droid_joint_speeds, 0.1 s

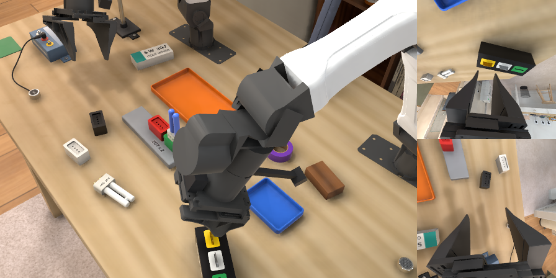R joints -23 -4 119 48 64 73, 377 -310 918, 41 30 -86, 91 -9 40, 75. L joints 18 21 89 46 83 -14, 461 157 884, 35 -25 -90, 56 83 -1, 32. Camera 726 409 1473, -47 -49 -73, -72 70 0

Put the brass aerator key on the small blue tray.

[0.00, 0.00, 0.00, 0.00, 0.00, 0.00, 0.00, 0.02, 0.15, -0.04, 0.03, 0.03, -0.03, 0.57]
